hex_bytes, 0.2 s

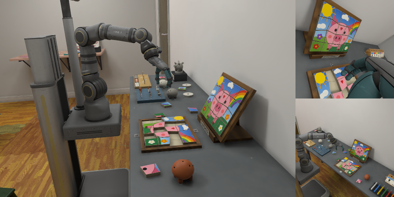R 51 262 920, 1 100 1, 58 0 -81, 55, tips 13 5 104, 21 73 105, 6 73 105. Base. Camera 420, -2 33 94, 100 5 0

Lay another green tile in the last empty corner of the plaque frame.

9D68488057EF7F76E04DC800800800800800800800800800800800800
